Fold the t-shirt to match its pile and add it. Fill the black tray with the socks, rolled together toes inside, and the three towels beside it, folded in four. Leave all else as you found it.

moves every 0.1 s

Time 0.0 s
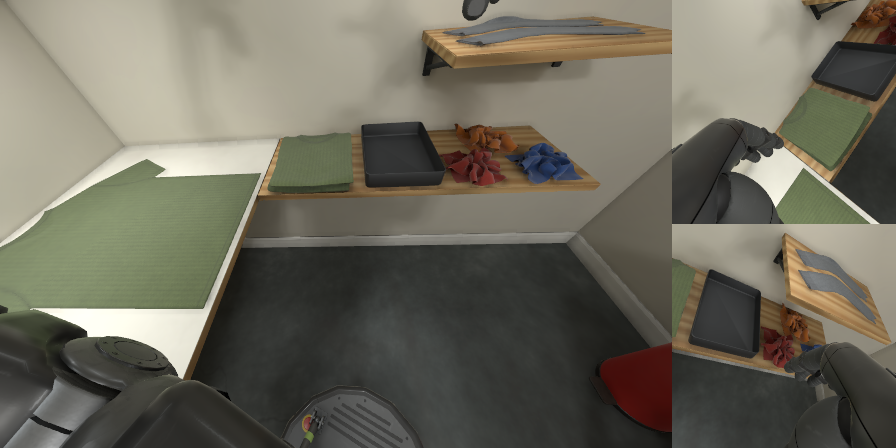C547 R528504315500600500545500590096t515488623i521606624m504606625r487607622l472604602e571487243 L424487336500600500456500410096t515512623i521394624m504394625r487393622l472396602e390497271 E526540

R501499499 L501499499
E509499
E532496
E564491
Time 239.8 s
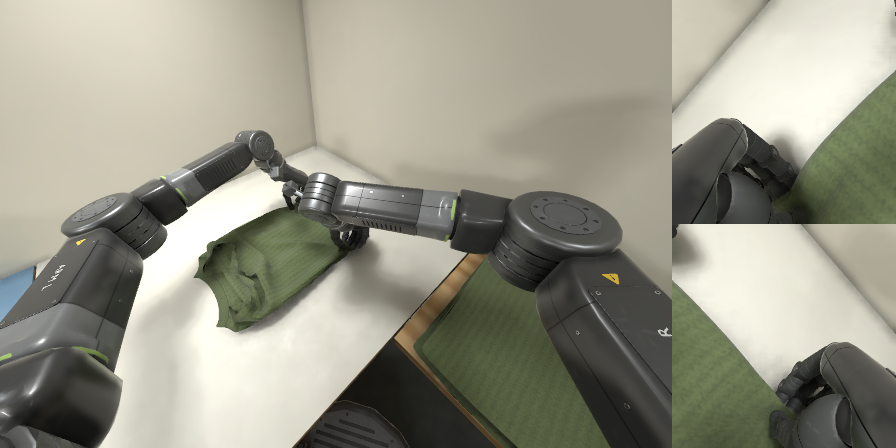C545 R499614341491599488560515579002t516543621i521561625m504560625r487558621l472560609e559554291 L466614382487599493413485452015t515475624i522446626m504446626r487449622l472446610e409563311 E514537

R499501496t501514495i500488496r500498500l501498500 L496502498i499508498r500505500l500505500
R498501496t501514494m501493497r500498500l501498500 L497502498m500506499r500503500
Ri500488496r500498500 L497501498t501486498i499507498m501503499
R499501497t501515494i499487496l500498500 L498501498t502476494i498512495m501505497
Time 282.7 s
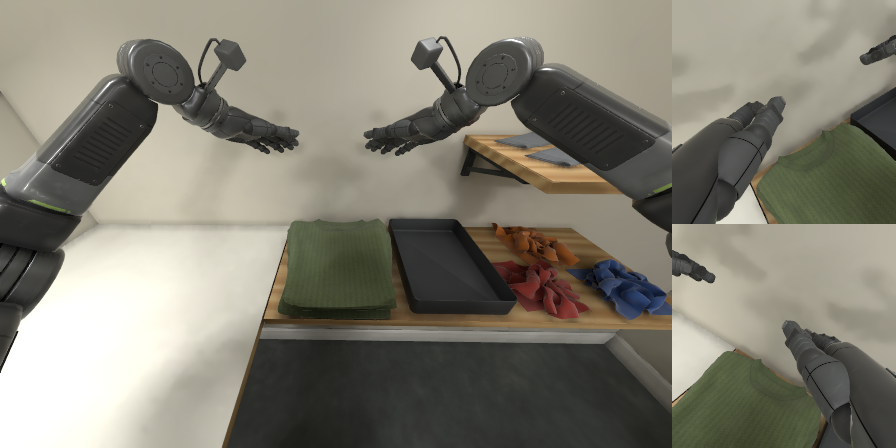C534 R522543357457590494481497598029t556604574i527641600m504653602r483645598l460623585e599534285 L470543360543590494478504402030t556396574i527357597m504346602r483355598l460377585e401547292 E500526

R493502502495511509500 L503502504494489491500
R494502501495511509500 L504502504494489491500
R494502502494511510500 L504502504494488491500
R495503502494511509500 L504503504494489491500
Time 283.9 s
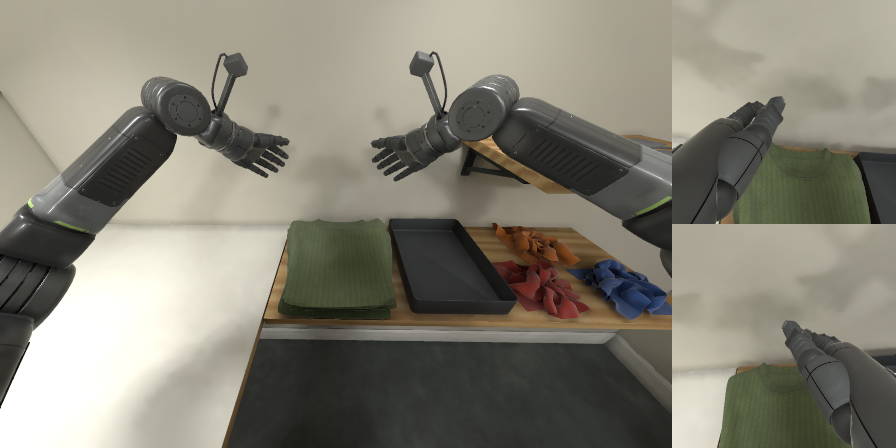C534 R516548362425566503523522595029t556604574i527641600m504653602r483645598l460623585e601538285 L474548367574567502522479405030t556396574i527357597m504346602r483355598l460377585e400553292 E500526

R499505503494511509500 L502504506494489491500
R499506504494511509500 L501506506495489491500
R499505504494511509500 L501505506495489491500
R499505504495511509500 L501506506494489491500
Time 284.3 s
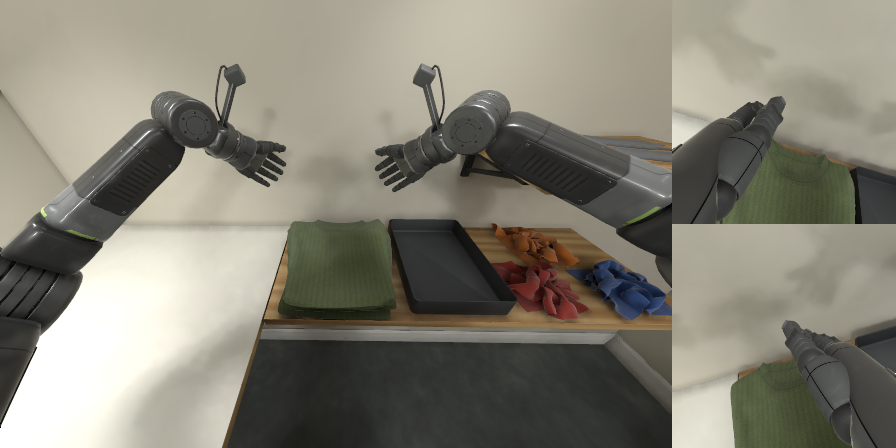C534 R515550364418557510534533588029t556604574i527641600m504653602r483645598l460623585e601539285 L475550371581557509532468411030t556396574i527357597m504346602r483355598l460377585e400556292 E500526

R500505504495511509500 L501506506494489491500
R500506504494511509500 L501506506494489491500
R500506504494510509500 L500506506495489491500
R500506505494510509500 L500506507494488491500
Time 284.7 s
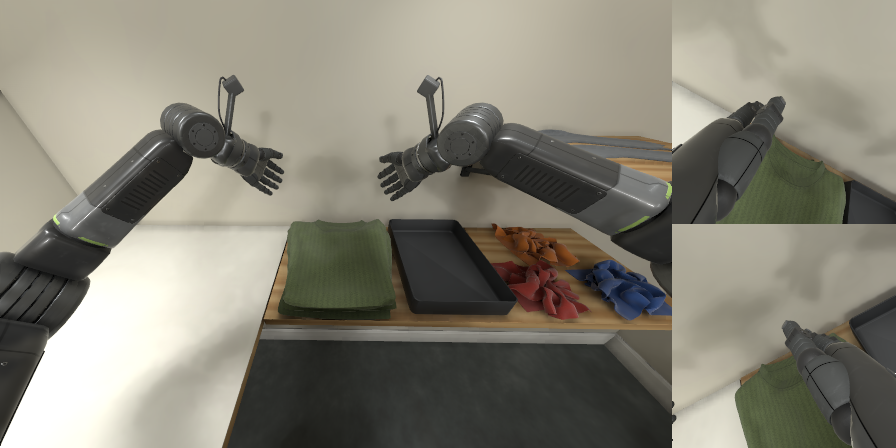C534 R515552366414548517540543581029t556604574i527641600m504653602r483645598l460623585e602541286 L476552374586549516540458419030t556396574i527357597m504346602r483355598l460377585e400558292 E500526

R500507505495511509500 L500507507494489491500
R500507505495511509500e500503501 L501507507495489491500
R501508505496509507500e499501501 L500508507496491493500
R501509506497506505500 L499510508497494495500
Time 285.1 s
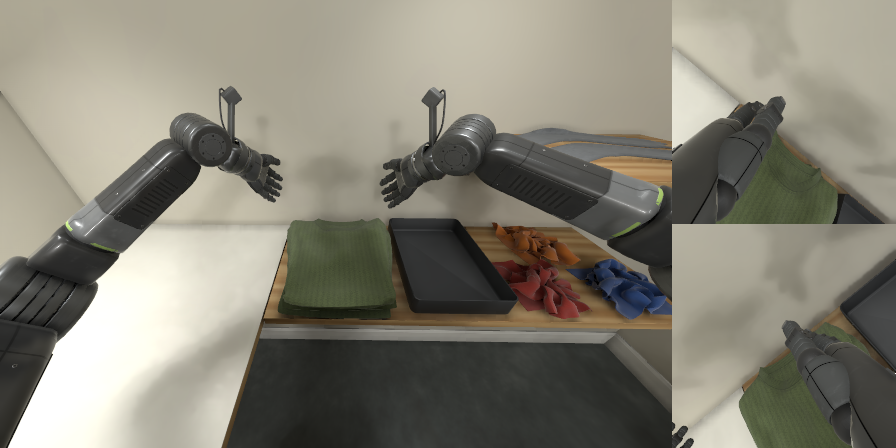C534 R515555369412539527546554570029t556604574i527641600m504653602r483645598l460623585e602542286 L476555378588540526546446429030t556396574i527357597m504346602r483355598l460377585e401561293 E500526

R502513509 L499513510
R505522512 L499521511
R508527516 L498527513
R510531517 L498531514
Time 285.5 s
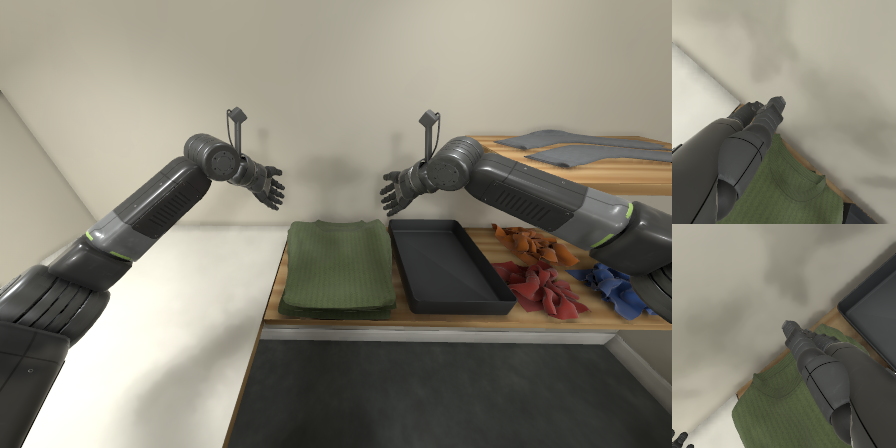C534 R517563374412538528546555569029t556604574i527641600m504653602r483645598l460623585e601547287 L475563382588539527546445430030t556396574i527357597m504346602r483355598l460377585e403565293 E500526

R511534518 L497534514
R511535518 L497535514e504513501
R511532516e496515504 L496532513
R509528514e496512503 L497528511
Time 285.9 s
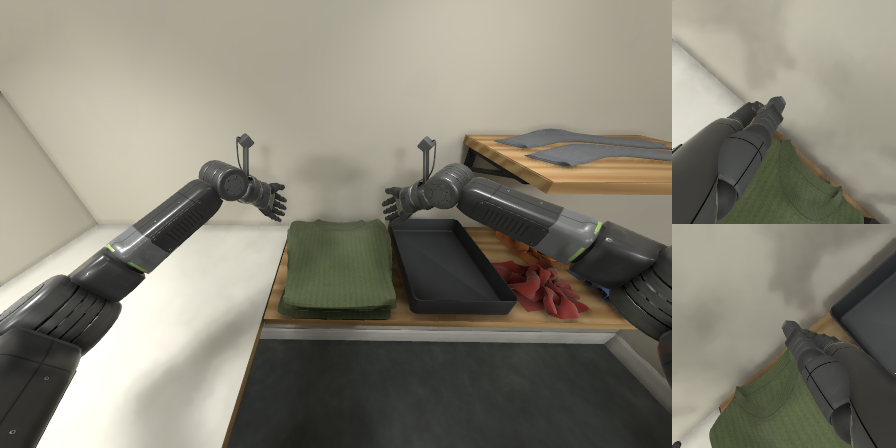C534 R522578382412538528546555570029t556604574i527641600m504653602r483645598l460623585e600554288 L474578389588539527546445430030t556396574i527357597m504346602r483355598l460377585e404571293 E500526

R507520510 L497520508
R505516507 L498515506
R503507504 L499507503
hold
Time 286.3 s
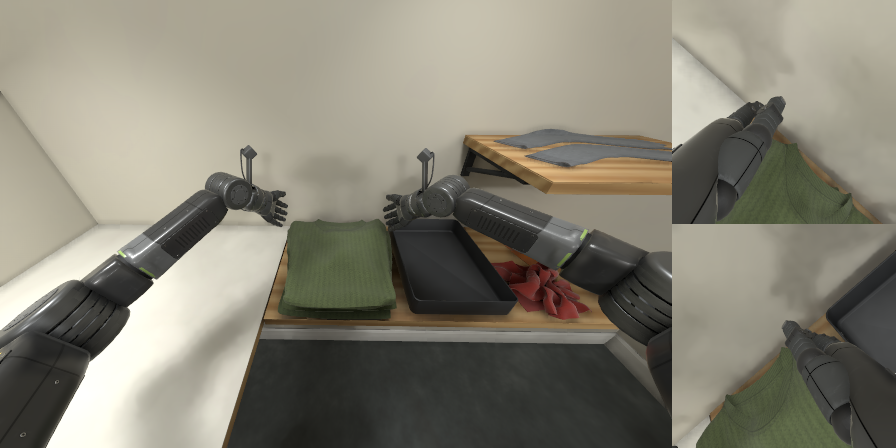C534 R524584385412538528546555570029t556604574i527641600m504653602r483645598l460623585e599557289 L474584391588539527546445430030t556396574i527357597m504346602r483355598l460377585e406573293 E500526

hold
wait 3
R500500499 L500500499
R500501499 L500501499
R500503499 L500503499
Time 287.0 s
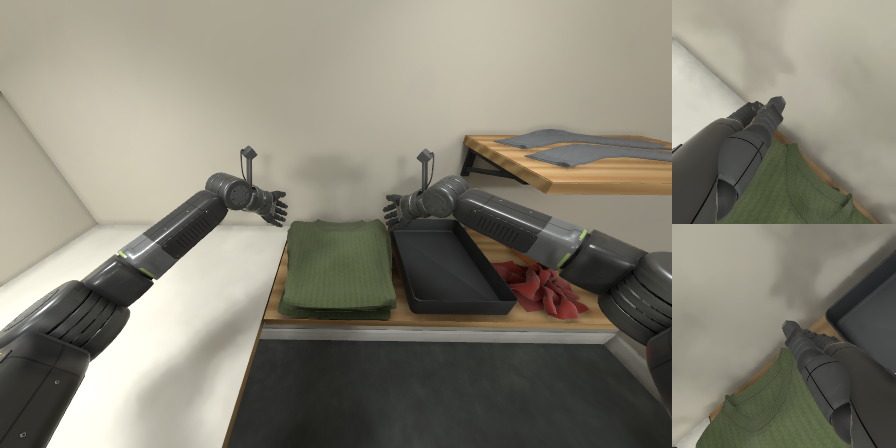C534 R524584385412538528546555569029t556604574i527641600m504653602r483645598l460623585e599557289 L474584391588539527546445430030t556396574i527357597m504346602r483355598l460377585e406574293 E500526

R500505499 L500504499
R500505499 L500505499
R500505499500500501500 L501506499
R500505499 L501506499
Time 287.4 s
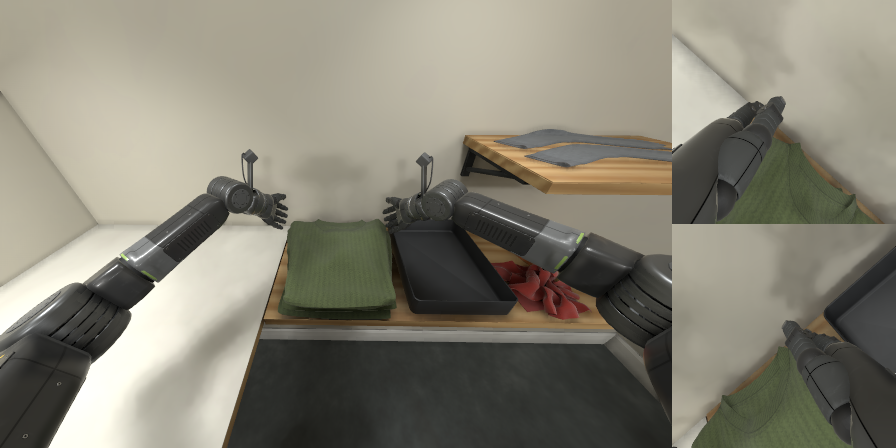C534 R524586386412538528546555570029t556604574i527641600m504653602r483645598l460623585e599559289 L474586391588539527546445430030t556396574i527357597m504346602r483355598l460377585e406575293 E500526

R500505499 L500505499
R500505499 L500504499
R500505499 L500504499500499500500
R500505499 L500505499
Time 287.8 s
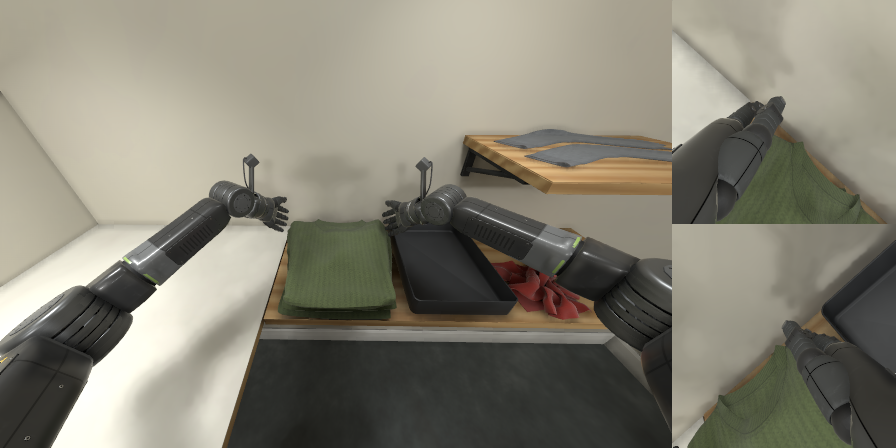C534 R524589386411537528545556569029t556604574i527641600m504653602r483645598l460623585e599560289 L474589391588539528546445430030t556396574i527357597m504346602r483355598l460377585e406576293 E500526

R500505499 L500505499
R500505499499500500500 L500505499
R499505499 L500505499
R499505499 L501505499
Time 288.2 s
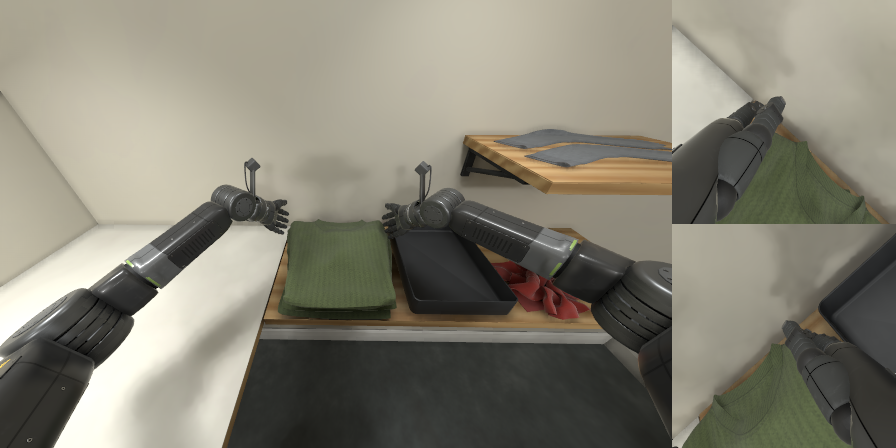C534 R524592386411537528545556569029t556604574i527641600m504653602r483645598l460623585e599561289 L474592391588539528546445431030t556396574i527357597m504346602r483355598l460377585e406577292 E500526

R499505498 L501505499
R500505499 L501505499
R499504499 L501505499
R499505499 L501505499
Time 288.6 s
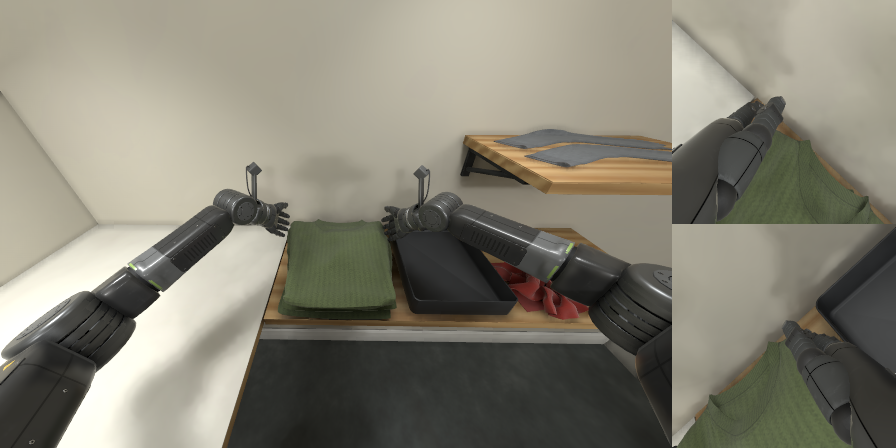C534 R524594386412537528545556569029t556604574i527641600m504653602r483645598l460623585e599562289 L474594392588539528546445431030t556396574i527357597m504346602r483355598l460377585e406579292 E500526

R499505498r499500500 L501505499
R499505498 L501505499
R499505499 L502505499
R499505499 L502504499
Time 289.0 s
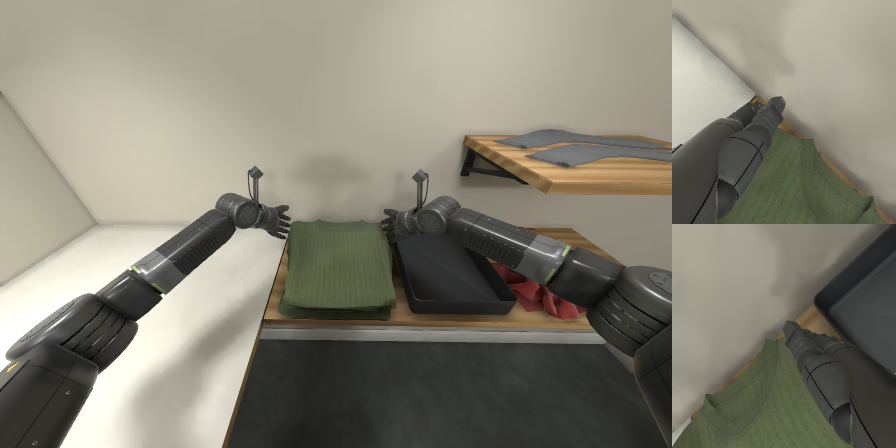C534 R523596386412537528546556569029t556604574i527641600m505653602r482645597l460623585e599564289 L475597392588539528546445431030t556396574i527357597m504346602r483355598l460377585e407580292 E500526

R499505499 L502504499
R498504499 L501504499
R498505499e498500502 L501505498
R499505499 L501505498
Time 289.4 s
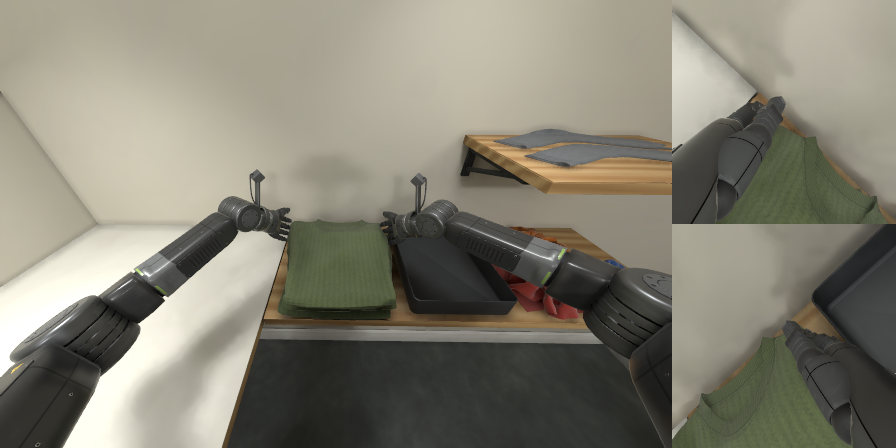C534 R523599386412537528545556569029t556604574i527641600m505654602r482645597l460623585e598564289 L475599392588539528546445431030t556396574i527357597m504346602r483355598l460377585e407581292 E500526

R498503499 L503504499
R496501499 L504501499
R494501498 L506501499
R494500498i500503496 L506500499
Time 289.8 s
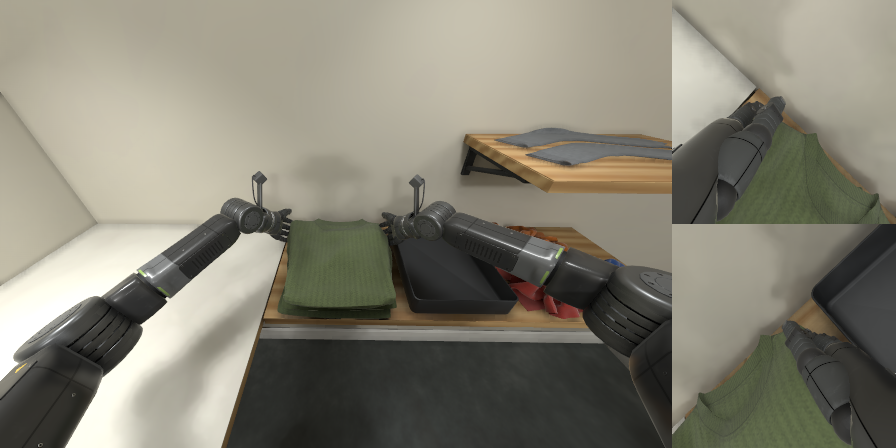C535 R522600386412538528546556569029t556604574i527642599m505654601r482645597l460623585e598564290 L477600391588539528546445431030t556396574i527357597m504346602r483355598l460377585e408581292 E500526

R494499499i500503495 L506500499
R494499499i500504495m499499501l500500499 L506499499
R493499499i500504494m499498502l500500499 L506499499
R493499498i500503495l500500499 L506499499m500501501
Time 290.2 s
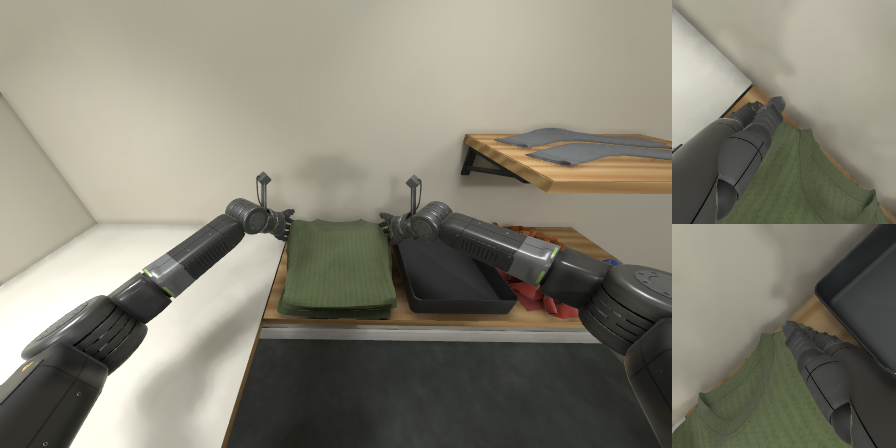C535 R520600386412538528546556569031t556604574i527644596m504655600r482645597l460622586e597564290 L479600391588539528547445431030t556396574i527357597m504345600r483355597l460377585e409582293 E500526

R493500498i500502494r501500500l500501497 L506499499
R493500498i500503493m500496504l500500499 L506499498m501503504
R493499498i500502494m500496505r501499501l500501497 L505499498m501505505
R494499498i500500498m500495506 Lm501506507
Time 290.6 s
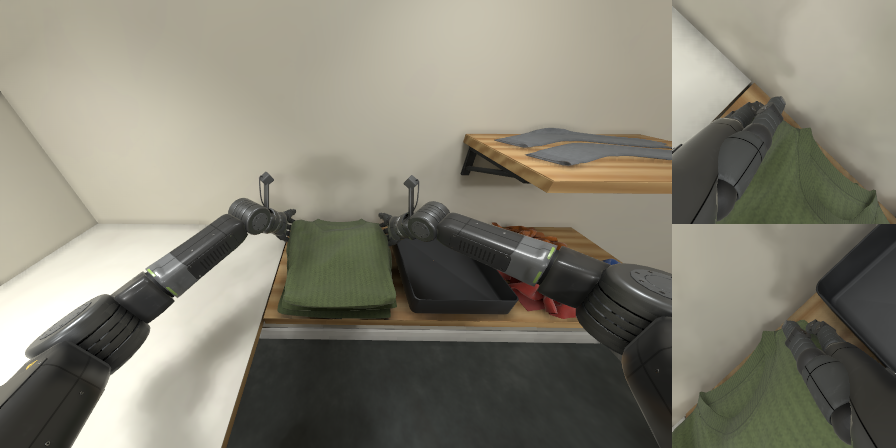C534 R519600386412539529547556568033t556604574i527647590m505656598r482646595l460623585e596564291 L480601391587540529548446431031t556396574i527357597m504343598r482354596l460377585e410582293 E500526

Ri500499502m499494507r501498503 Lr500502502
Ri499497505m499493508r501497504l500499502 Lm500507508
Ri499497506m499492509l500499502 Lm500507509r500502502
R500499499500500500500m499492509l500499502 L500499499500500500500m500508509
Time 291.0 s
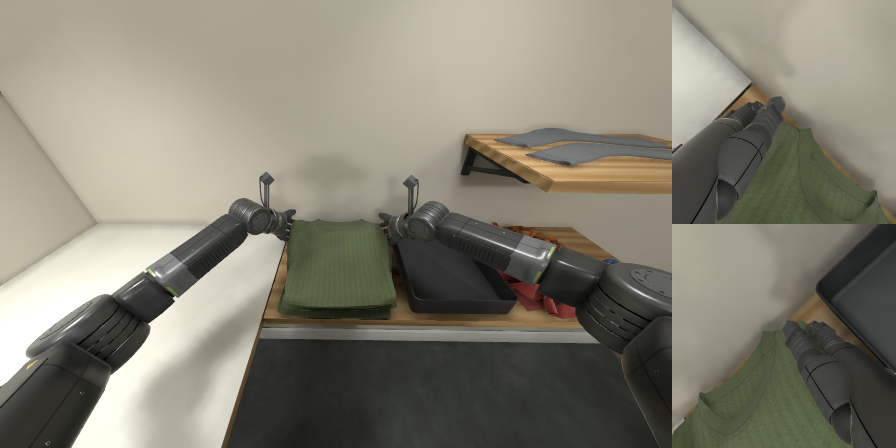C535 R519600386413539529548556568032t556604574i527646593m504656599r482646596l460623584e596564291 L480601391587540529548446431031t556396574i527357597m504344598r482355597l460377585e410582293 E500526

R499498498500499501500i500497505m499492510r501496504 L500498498500501499500m501509510r500502502
Ri500497505m499492509 Lr500501502
Rr500498502 L502498498r500499500
Rm500493507r500499501 Lm500507508r500499499
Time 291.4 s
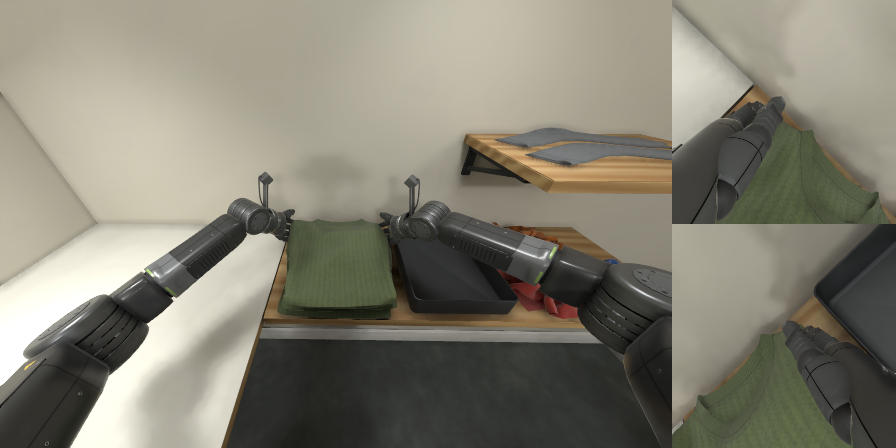C535 R520600386413539530548555568030t556604574i527644597m504653602r483643599l460623585e597564290 L479601391587541529548446431030t556396574i527357597m504346601r482356598l460377585e409582293 E500526

R496499498
R496499497500498502500
R499498496500498503500r500501500 L499497497500502498500m501508508
R501497496500497503500 L495496497500503497500
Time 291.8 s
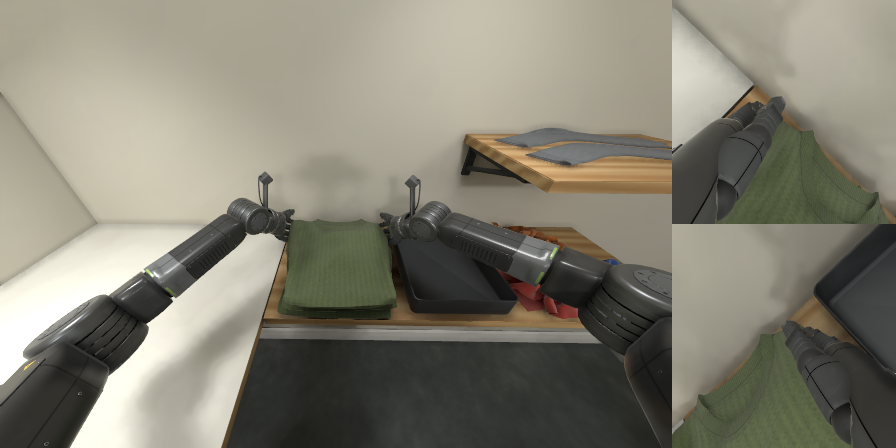C535 R521600386412539529547555568029t556604574i527643598m504653602r483644599l460623585e597564290 L479601391587540529548446431029t556396574i527357597m504347602r482355597l460377585e409582292 E500526

R505495496500497503500i499499501m500494506 L490495496500503497500
R507492495500497503500i499499500r500501498 L487492496500503497500
R506487494r500502497 L489487495m501504504
R503482494i500501498m501499501r500502497 L493482495m500497498
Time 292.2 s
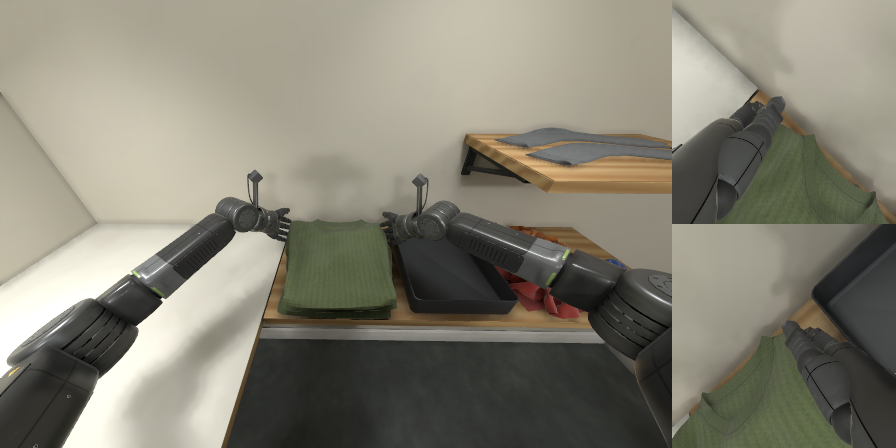C535 R523598384411536527544557570026t556604574i526642599m504648607r483644599l460623585e600564288 L475598390589538526544444430026t556396574i527357597m505353609r482355597l460377585e406581291 E500526

R501479495m500502498r500502497 L497479495m499494494
R500479495m500505495 L498478495m499495494
R500480495i500501499m500505495 L498479494m500497496
R500479494r499502497 L498478494
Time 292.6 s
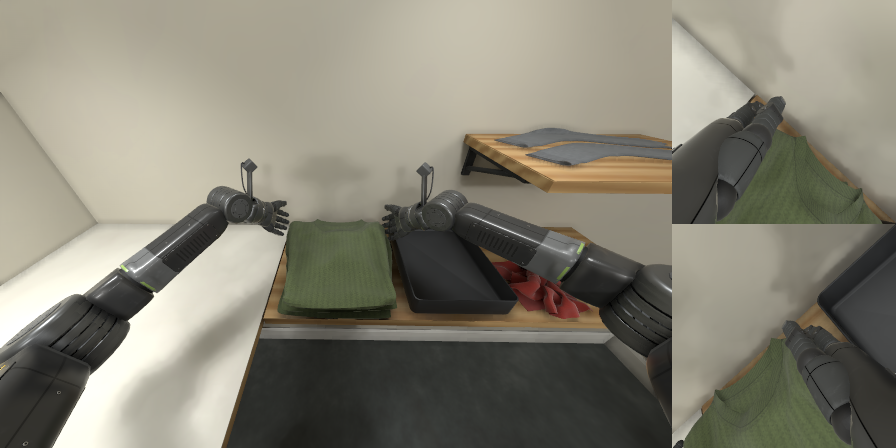C535 R523590382410536526543557570029t556604574i526643597m504652603r483643600l460623585e601561288 L474590388589537526544444430029t556396574i527357597m504348603r482355597l460377585e404578291 E500526

R499479493 L499480494m500499499
R499481491e503489498 L499480493
R498482489 L499482491
R497483487 L499482490
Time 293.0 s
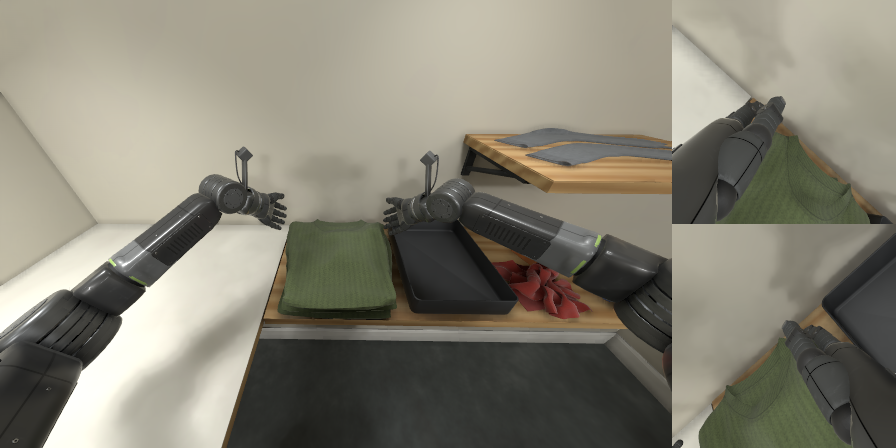C535 R523584380410536526543557570030t556604574i526643596m504653602r482642601l460623585e603557286 L473583386589537526544444430029t556396574i527357597m504347602r482355597l460377585e402576291 E500526

R496484486 L500484489
R496484486 L500483490
R497483486 L500483490e494491499
R496483485r500503497 L500483490
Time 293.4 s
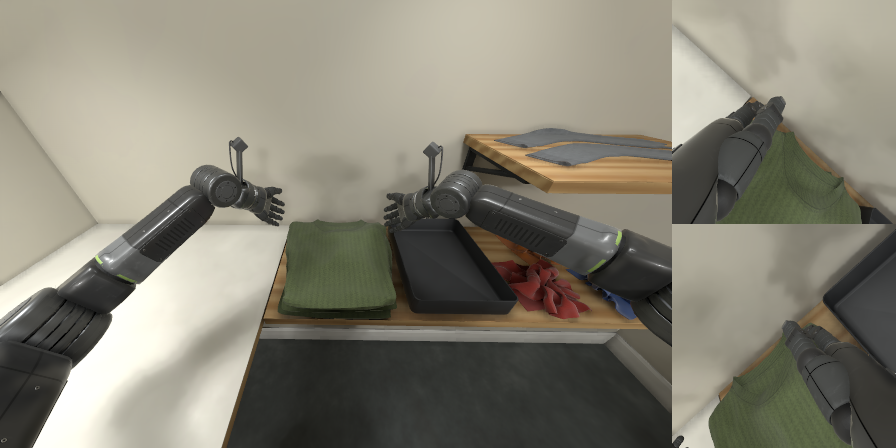C535 R521576374410536527543557570030t556604574i526643596m504653602r482642601l460623585e605554285 L473576382589537526544444430029t556396574i527357597m504347602r482355597l460377585e400573290 E500526

R496483485 L500484489
R496483485r500503496 L500484489
R497483486r500502497 L500483489
R496485486r500501499 L500484489
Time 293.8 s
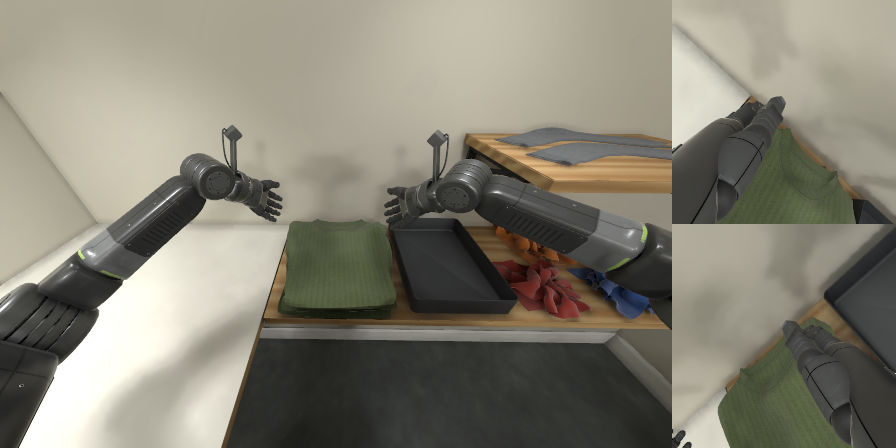C535 R520571369410536527543557570030t556604574i526643596m504653602r482645598l460623585e607552283 L473571379589537526544444430029t556396574i527357597m504347602r482355597l460377585e398570290 E500526

R496485487r500499500e502491497 L500485490
R497487488r500499501 L500487492
R498490491 L500489494
R499493493 L500492495
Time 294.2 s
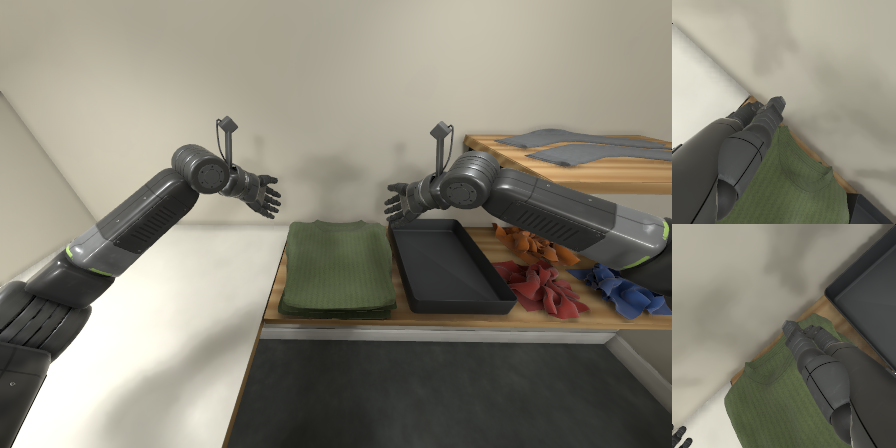C534 R518566365410536527543557570030t556604574i526643596m504653602r482645597l460623585e608549282 L473566376589537526544444430029t556396574i527357597m504347602r482355597l460377585e397569289 E500526

R499495496
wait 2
R500499499
hold
R501501500501500500500 L500501499
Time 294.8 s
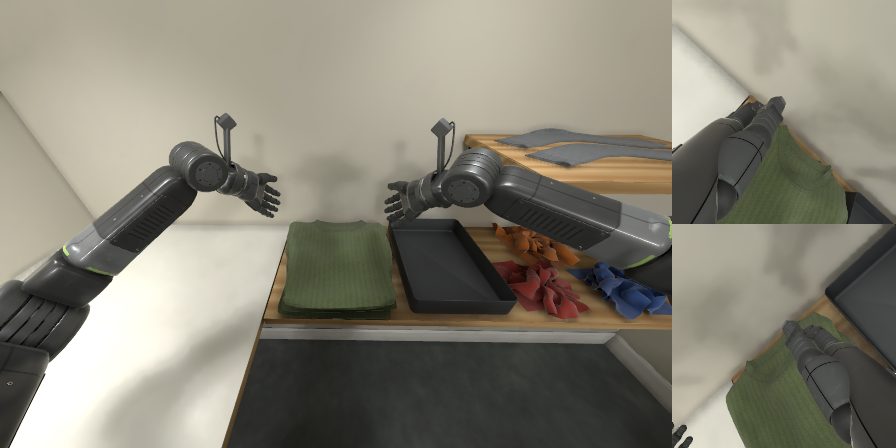C534 R518565364410536526543557570030t556604574i526643596m504653602r482645597l460623585e608548282 L473565375589537526544444430029t556396574i527357597m504347602r482355597l460377585e397568289 E500526

R501505503501500499500 L499504501501501500500
R502509506501499498500 L499509503501502501500
R503513509502498498500 L498513505502502502500
R504516510503498498500 L499516505502502502500
